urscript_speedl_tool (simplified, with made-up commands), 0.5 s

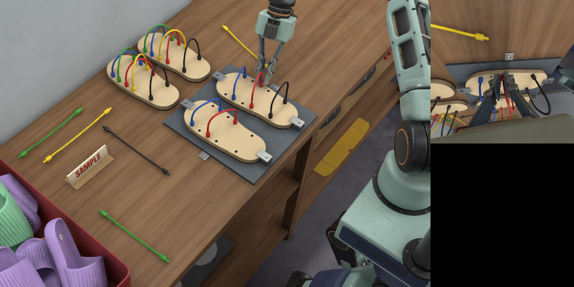R 143 1136 1083, -18 89 -42, 91 -1 -42, 11. Base. Camera 1191, 0 80 60, 100 0 0

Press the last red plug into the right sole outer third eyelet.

speedl(in_tool([-0.006, -0.003, -0.017, 0.00, -0.01, 0.00]), a=5)
rq_move(255)
set_base([0.000, 0.000, 0.000])
